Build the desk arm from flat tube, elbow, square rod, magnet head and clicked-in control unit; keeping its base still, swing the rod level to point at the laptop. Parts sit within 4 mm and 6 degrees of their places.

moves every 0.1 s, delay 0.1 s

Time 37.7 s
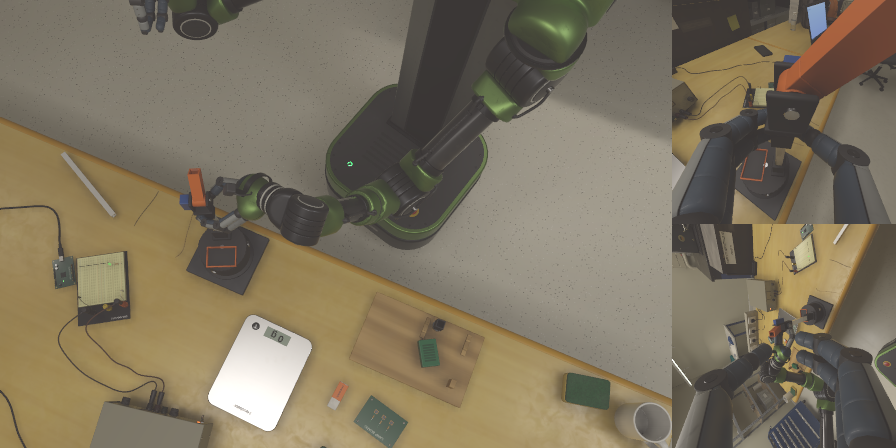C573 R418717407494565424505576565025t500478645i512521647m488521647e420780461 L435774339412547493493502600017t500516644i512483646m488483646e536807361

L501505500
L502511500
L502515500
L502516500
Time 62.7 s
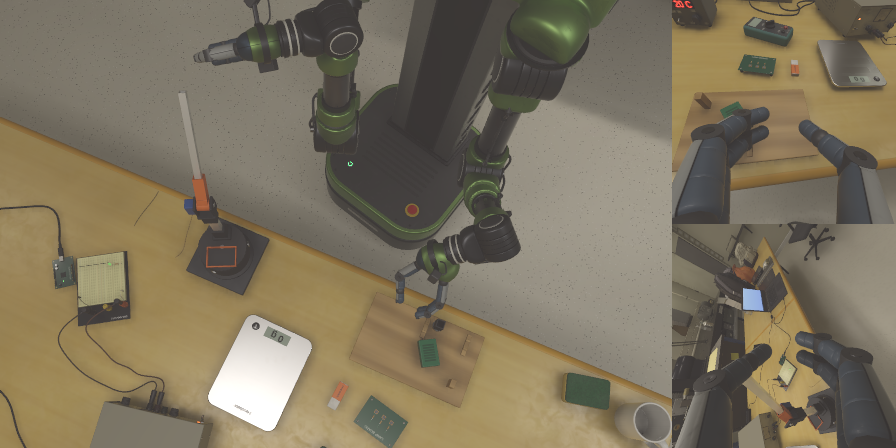C573 R443723397415551512548568556026t500478645i512521646m488521646e500794392 L542810297458562433415499553032t500525645i512476647m488476647e589834384

R483487538493505490500 L550527510500487500500
R487490526495503494500 L543525508500490499500
R493494514 L528520502500493499500
L514515496500496499500
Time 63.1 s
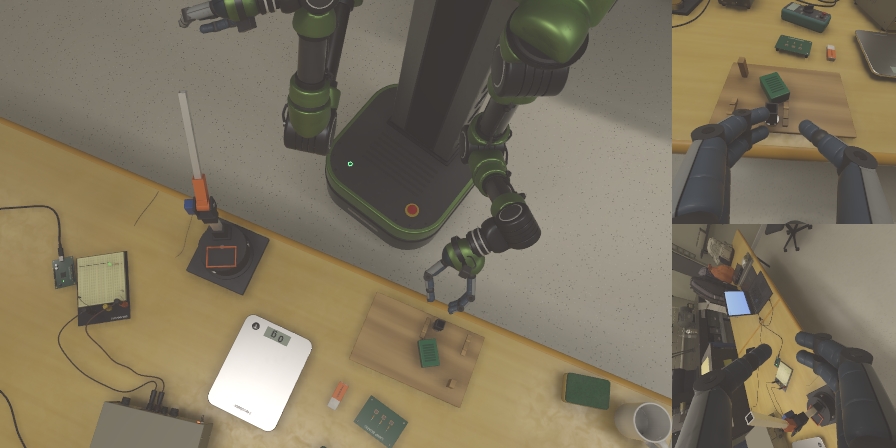C573 R437718410422562512559566547026t500478645i512521646m488521646e485777386 L561820300469561428408500540032t500525645i512476647m488476647e591836404

L504509495
hold
hold
hold
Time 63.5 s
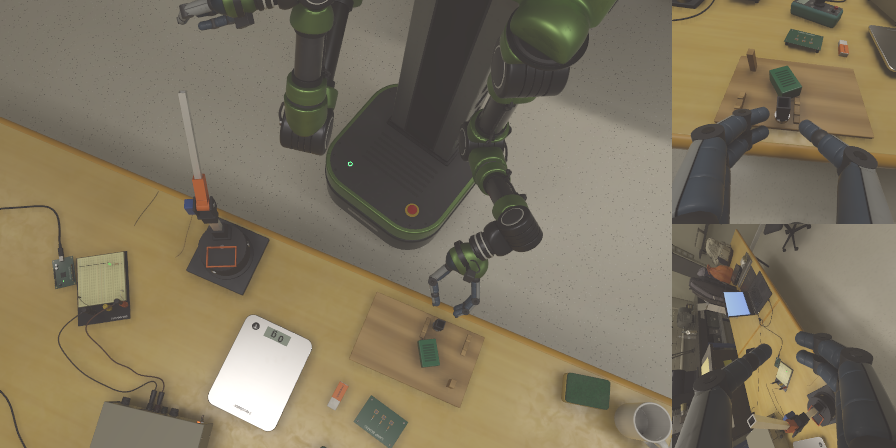C573 R437718410422562512559566547026t500478645i512521646m488521646e485777386 L562823299470562427408500538032t500525645i512476647m488476647e591836405

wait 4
R500500502
hold
L499499501
hold
hold
hold
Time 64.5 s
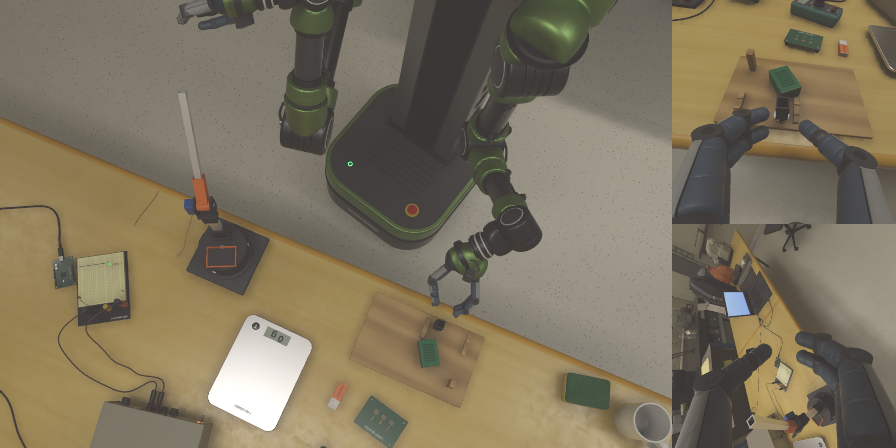C573 R437718410422562512559566547026t500478645i512521646m488521646e485777386 L561823299470562427407500538032t500525645i512476647m488476647e591836405

L498504494500498500500
L495510487500497500500
L493515482
L493515482500498500500
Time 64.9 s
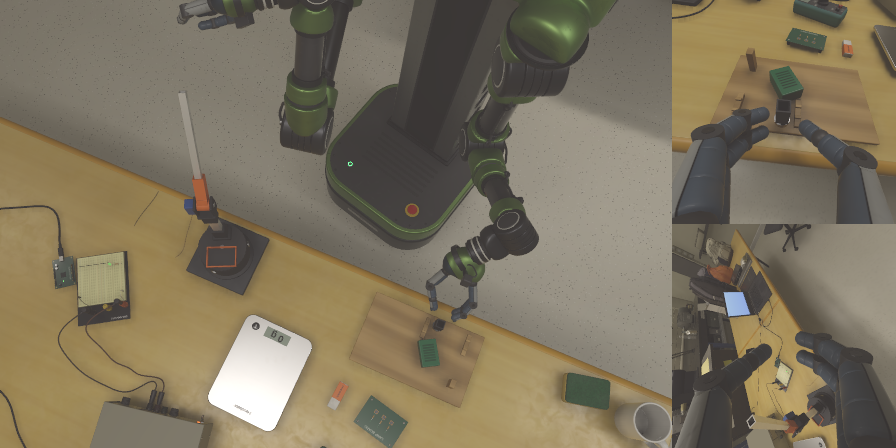C573 R437718410422562512559566547026t500478645i512521646m488521646e485777386 L560826295472562427407500536032t500525645i512476647m488476647e592836403

L494513484
L495511487
L497506492
hold
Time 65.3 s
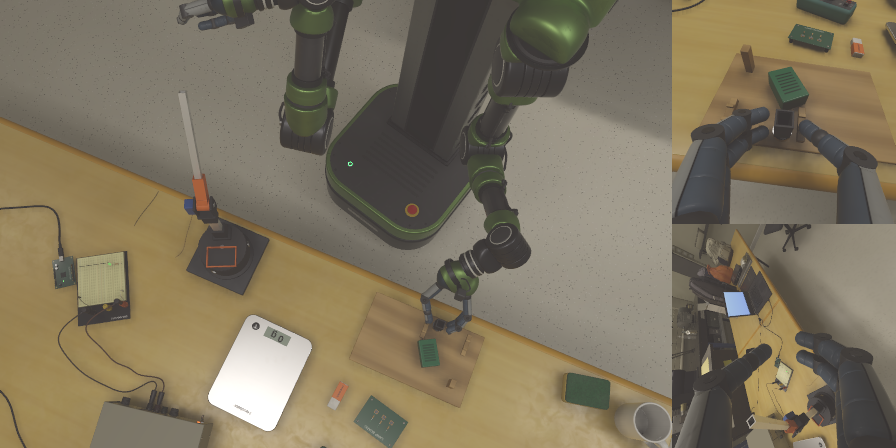C573 R437718410422562512559566547026t500478645i512521646m488521646e485777386 L558830290473562426406500535032t500525645i512476647m488476647e592836401

hold
Lt500496500i500504500m500504500
Lt500495500i500505500m500505500
Lt500495500i500505500m500505500
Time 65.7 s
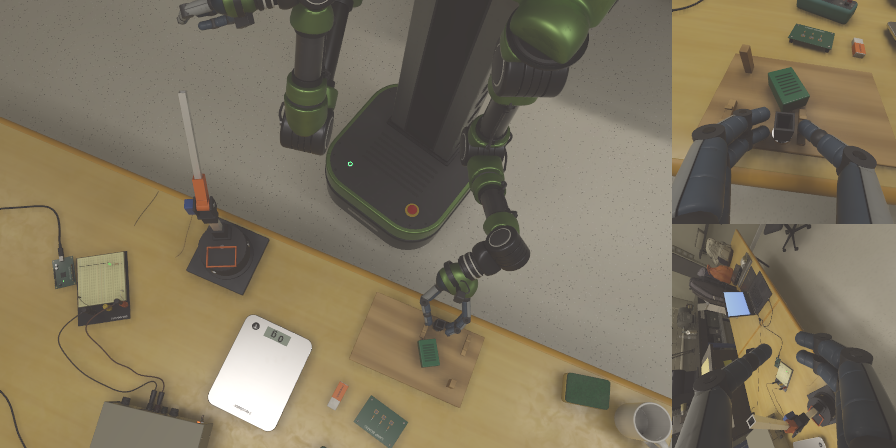C573 R437718410422562512559566547026t500478645i512521646m488521646e485777386 L558830289473562426406500535028t500523645i512478647m488478647e592836400

Lt500495500i500505500m500505500
Lt500495500i500505500m500505500
Lt500495500i500505500m500505500
Lt500500501i500505500m500502500
